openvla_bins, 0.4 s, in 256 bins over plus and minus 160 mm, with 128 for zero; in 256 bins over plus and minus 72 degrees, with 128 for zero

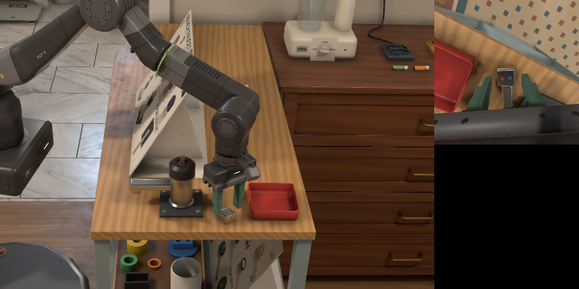R 23 138 1615, -4 84 54, -82 28 -50, 44. Base. Camera 1031, 5 -84 -54

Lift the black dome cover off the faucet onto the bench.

99 71 109 130 89 102 174 128 128 128
